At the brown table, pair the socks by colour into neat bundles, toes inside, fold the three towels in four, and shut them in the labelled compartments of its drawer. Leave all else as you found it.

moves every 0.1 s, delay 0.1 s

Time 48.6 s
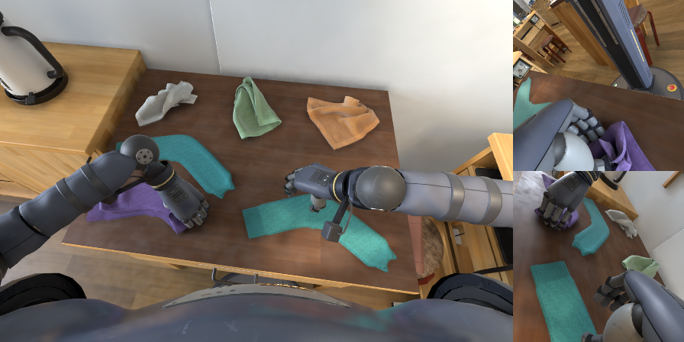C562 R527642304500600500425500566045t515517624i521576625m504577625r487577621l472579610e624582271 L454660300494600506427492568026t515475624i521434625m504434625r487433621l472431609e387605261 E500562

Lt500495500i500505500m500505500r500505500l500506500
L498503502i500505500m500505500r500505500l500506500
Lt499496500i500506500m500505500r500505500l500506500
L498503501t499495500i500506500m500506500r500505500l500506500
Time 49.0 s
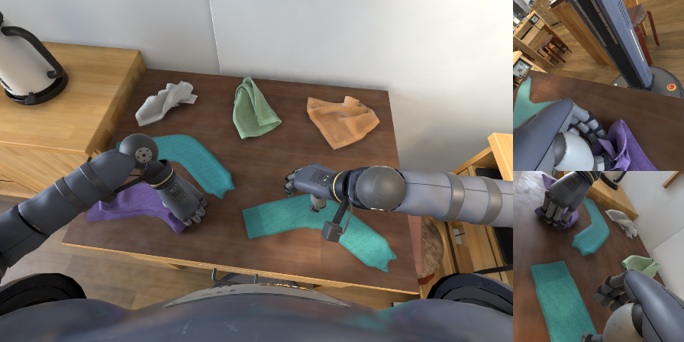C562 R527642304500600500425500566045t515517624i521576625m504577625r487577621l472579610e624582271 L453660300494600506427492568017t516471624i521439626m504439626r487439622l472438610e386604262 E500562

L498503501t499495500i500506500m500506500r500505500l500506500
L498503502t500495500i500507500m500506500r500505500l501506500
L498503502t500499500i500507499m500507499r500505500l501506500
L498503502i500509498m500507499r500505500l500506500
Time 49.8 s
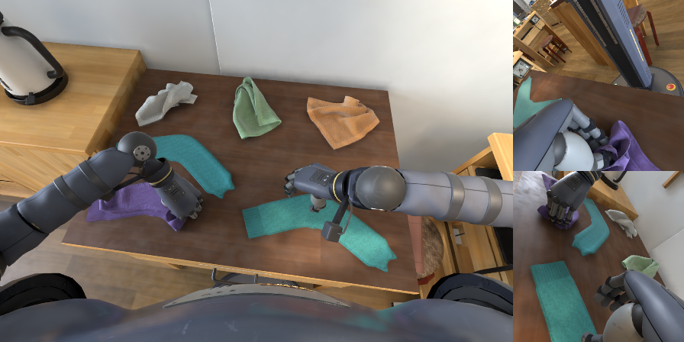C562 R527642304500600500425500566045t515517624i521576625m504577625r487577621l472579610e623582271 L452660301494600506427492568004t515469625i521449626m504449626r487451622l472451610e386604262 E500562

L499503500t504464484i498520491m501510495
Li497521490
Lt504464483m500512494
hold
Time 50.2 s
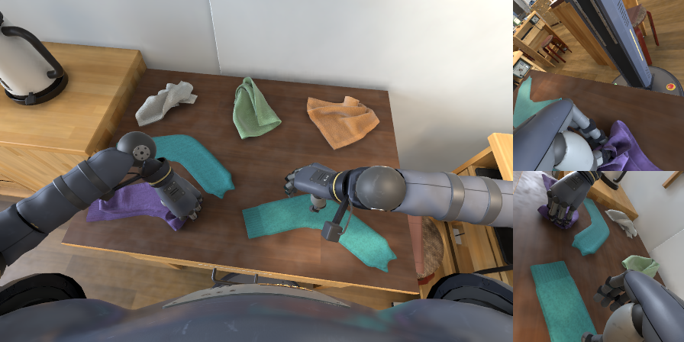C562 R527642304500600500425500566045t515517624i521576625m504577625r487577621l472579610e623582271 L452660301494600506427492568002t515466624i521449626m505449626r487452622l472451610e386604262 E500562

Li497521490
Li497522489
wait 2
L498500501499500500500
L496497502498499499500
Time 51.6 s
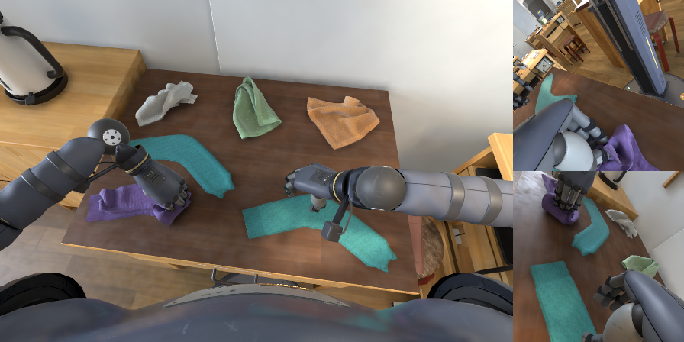C562 R527642304500600500425500566045t515517624i521576625m504577625r487577621l472579610e624582270 L445651304502600498417503556001t515465624i522448626m501450626r487452622l472451610e381599259 E500562

L489491504497490495500
L489492505497490495500
L489494505498490495500
L489495504498489495500
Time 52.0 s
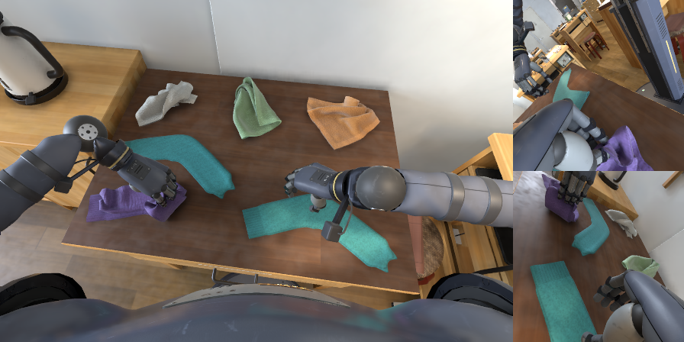C562 R527642304500600500425500566045t515517624i521576625m504577625r487577621l472579610e624582271 L441647306510599495410511542001t515465624i522448626m501450626r487452622l472451610e377596256 E500562

L489497504498489496500
L489499504498490496500
L489501504499490495500
L489503504499489495500
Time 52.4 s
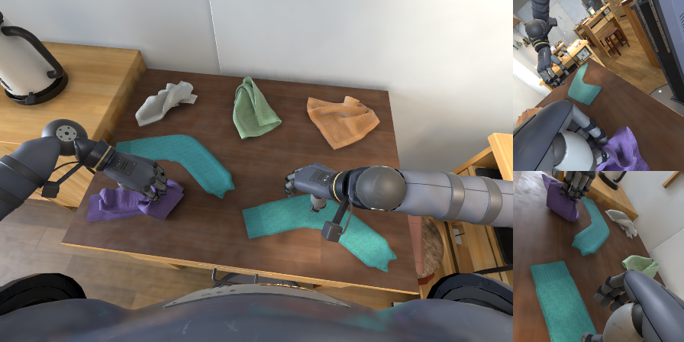C562 R527642304500600500425500566045t515517624i521576625m504577625r487577621l472579610e624582271 L436646308518598494406519527000t515464624i522448626m501449626r487452622l472451610e374593251 E500562

L489505504499489495500
L489506504500489495500
L489506504500489496500
L489507504499490496500t505466484
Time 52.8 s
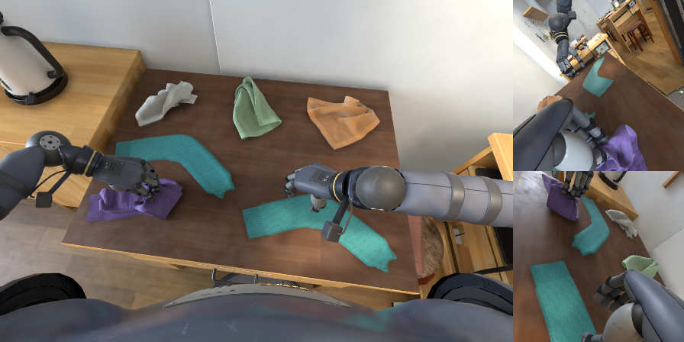C562 R527642304500600500425500566045t515517624i521576625m504577625r487577621l472579610e624582270 L431648310526596497404527510000t514464624i522448626m501449626r487452622l472451610e373591246 E500562

L488508504500490495500
L488509504500491495500m504512494
L489510504500493495500
L490511504500494495500m502513493
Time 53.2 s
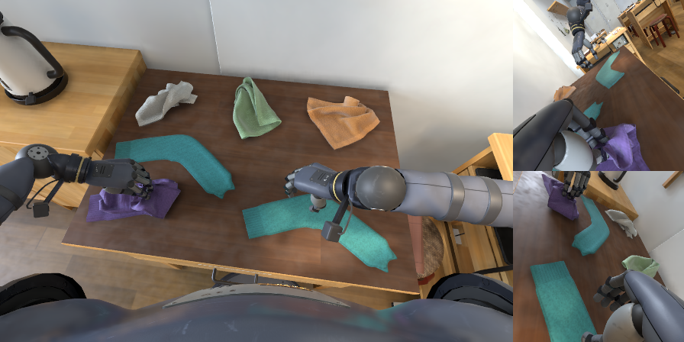C562 R527642304500600500425500566045t515517624i521576625m504577625r487577621l472579610e624582271 L426652312534594501406534496001t514464624i522448626m505448627r487452622l472451610e373592242 E500562

L491510503501495496500
L493509502501496497500
L495507501
L496504501500499499500
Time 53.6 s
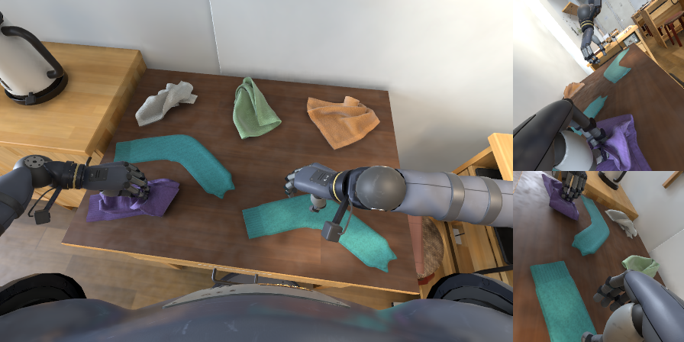C562 R527642304500600500425500566045t515517624i521576625m504577625r487577621l472579610e624582271 L423656314539592504409540490001t514464624i522449626m506447628r487452622l472451610e374595240 E500562

L498502501
L500501501
hold
hold
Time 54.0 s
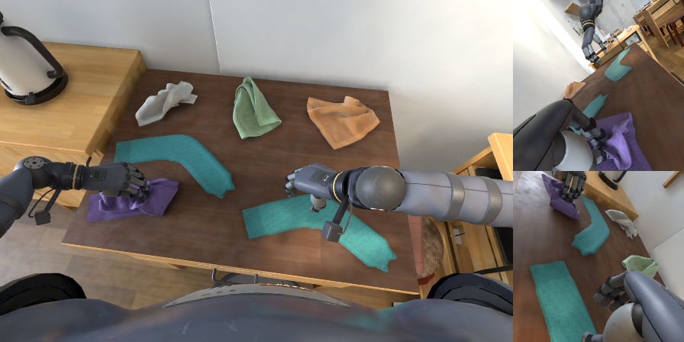C562 R527642304500600500425500566045t515517624i521576625m504577625r487577621l472579610e624582271 L422657314540592504409540489001t514464624i522449626m506447628r487452622l472451610e375596240 E500562

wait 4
Lt505468485i496521490m499513492
Lt503481493i498509496m499504496r500494500l499495500
L499500500t502499499i499492500m498493498r499483502l499483501
Lt501508500i499487499m499488498r500484500l500484500
Lt501511501i499488499m499489499r501489500l501491499
Li499491499m500493499r501496499l501495499
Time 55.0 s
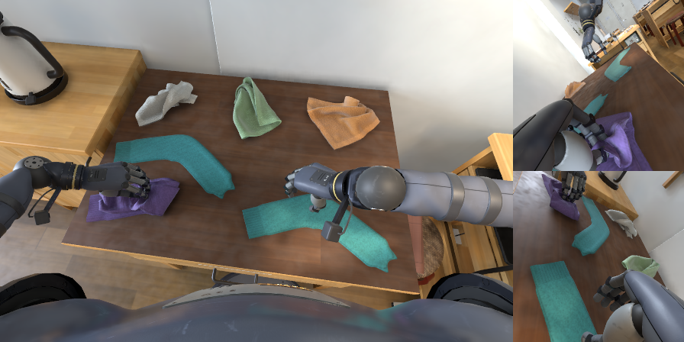C562 R527642304500600500425500566045t515517624i521576625m504577625r487577621l472579610e624582271 L422657314540592504409540489013t515467624i521439625m504438625r487437623l471436610e375596240 E500562

Lt500503501i500497500m500498500r500498499
hold
L500499500t500499500i500501500m500501500
Li500501500m500501500
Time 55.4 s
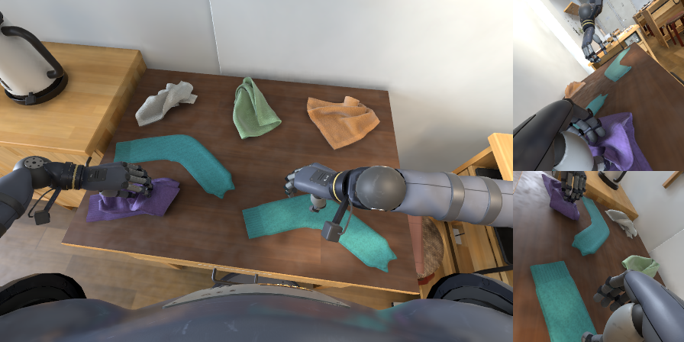C562 R527642304500600500425500566045t515517624i521576625m504577625r487577621l472579610e624582271 L422657314540592504409540489024t515472625i521434625m504434625r487434621l472432609e375596240 E500562

L499498500
hold
L499498500
hold
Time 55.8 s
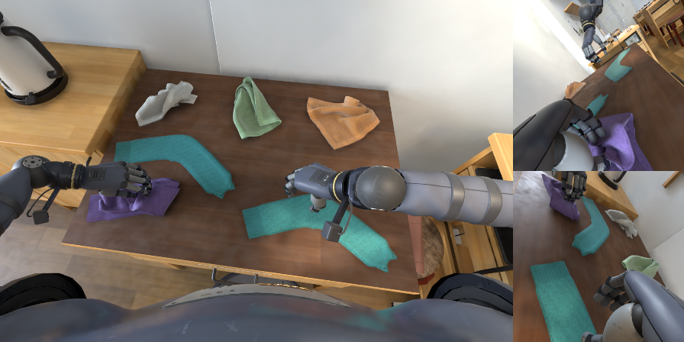C562 R527642304500600500425500566045t515517624i521576625m504577625r487577621l472579610e624582271 L422656314540592504409540489022t515472625i521435625m504435625r487434621l472432609e375596240 E500562

hold
hold
L498495499t500505500i500495500m500495500r500495500l500495500
L496490499500500501500
L493486499500500503500
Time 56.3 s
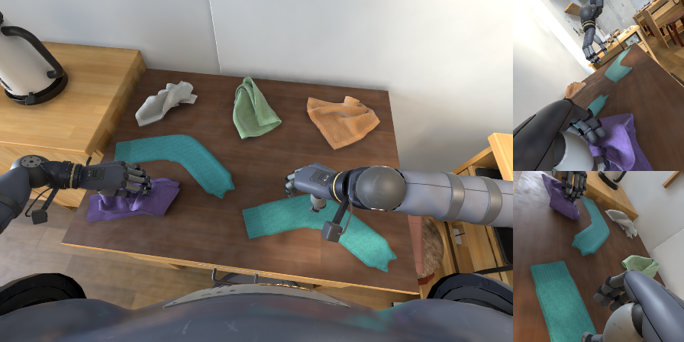C562 R527642304500600500425500566045t515517624i521576625m504577625r487577621l472579610e624582270 L421655314540592504409540489024t515473625i521434625m504433625r487433621l472431609e374595240 E500562

L490484499499500505500
L486487499499500507500
L482493498499499508500e489479499
L480496497499499508500
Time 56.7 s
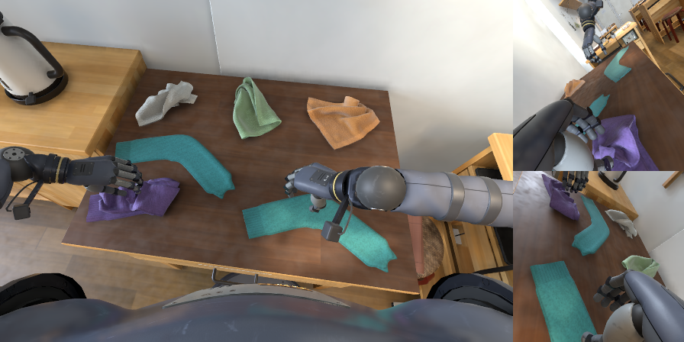C562 R527642304500600500425500566045t515517624i521576625m504577625r487577621l472579610e624582271 L415649313531595504406531489032t515477624i521430625m504430625r487429621l472427609e369586239 E500562

L480497496499499507500
L480498496499498508500
L479499496499498508500
L480500496499499508500
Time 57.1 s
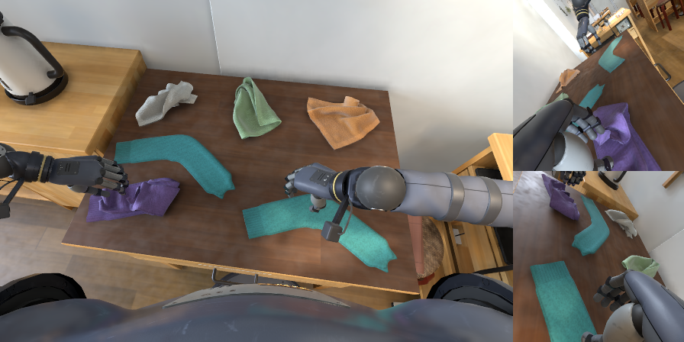C562 R527642304500600500425500566045t515517624i521576625m504577625r487577621l472579610e624582270 L407648312521598503403521486032t515477624i521430625m504430625r487429621l472427609e366580238 E500562

L480501497499499507500
L480505497499499507500
L482509496498499507500
L485512497499500506500
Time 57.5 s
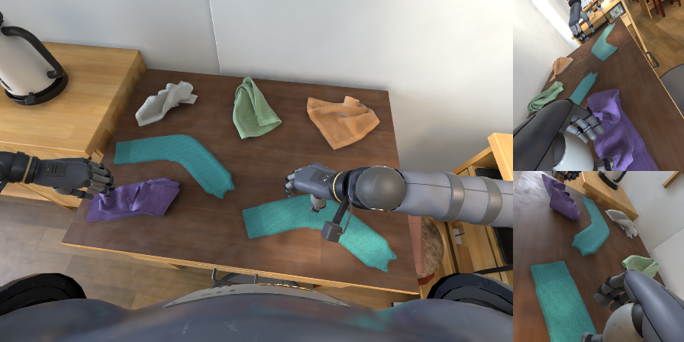C562 R527642304500600500425500566045t515517624i521576625m504577625r487577621l472579610e624582270 L397649310510600502402510484032t515477624i521430625m504430625r487429621l472427609e364574237 E500562

L487515498499500504500
L493517499
L498516500500500501500
L500512500
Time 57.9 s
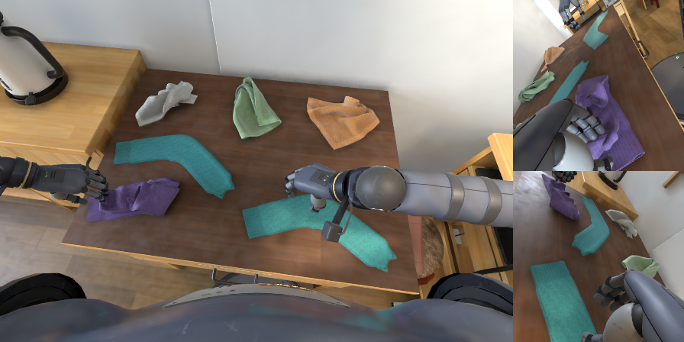C562 R527642304500600500425500566045t515517624i521576625m504577625r487577621l472579610e624582271 L392656309504600500401504484032t515477624i521430625m504430625r487429621l472427609e365577238 E500562

L500509500
hold
hold
hold
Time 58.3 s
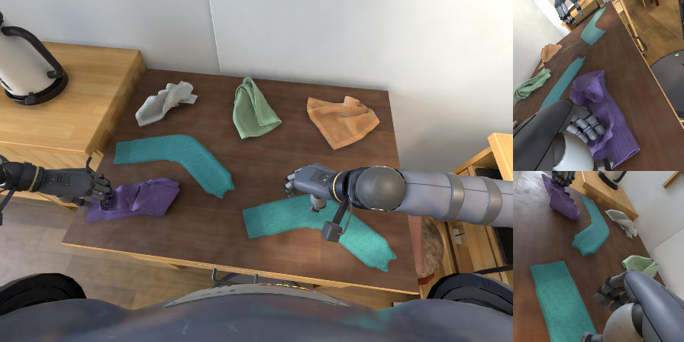C562 R527642304500600500425500566045t515517624i521576625m504577625r487577621l472579610e624582271 L392660310503600500401503484032t515477624i521430625m504430625r487429621l472427609e366580238 E500562

L500501499
hold
L500501500
L501502500
